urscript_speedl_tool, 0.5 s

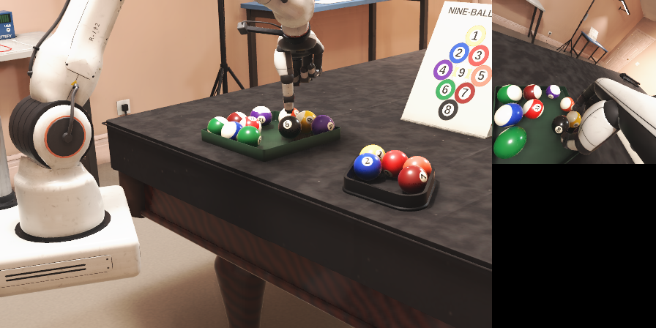R 87 428 1750, 0 100 9, 12 -9 99, 39, tips 22 24 177, 22 108 178, 9 61 105, -14 57 94, -31 55 85. Camera 534, -1 32 95, 100 5 0

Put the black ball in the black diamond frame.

speedl(in_tool([0.008, 0.008, 0.017, 0.00, 0.00, -0.02]), a=5)
rq_move(181)
set_thumb([0.000, 0.000, 0.000])
set_index([0.000, 0.000, 0.000])
set_middle([0.000, 0.000, 0.000])
set_ring([0.000, 0.000, 0.000])
set_little([0.000, 0.000, 0.000])
